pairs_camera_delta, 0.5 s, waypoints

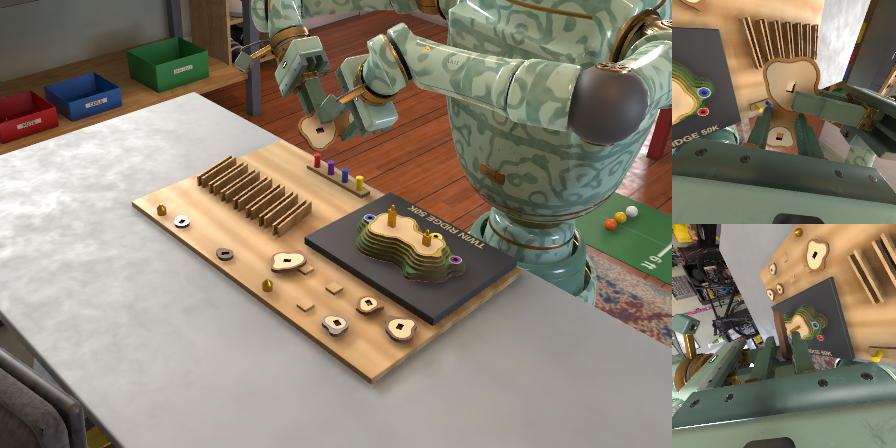R -23 -166 1209, 36 92 -18, -34 31 89, 22. L 12 -163 1215, -35 31 89, -37 -91 17, 32. Base. Camera 755, 3 -83 -56

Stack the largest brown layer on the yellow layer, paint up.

R: position x=-18 y=-35 z=+15 rotation rx=+2.1 ry=-2.5 rz=+0.6 | L: position x=+10 y=+16 z=-5 rotation rx=-2.1 ry=+2.7 rz=+2.1 grip=-32 | base forward=+0 left=+0 turn_left=+0.0
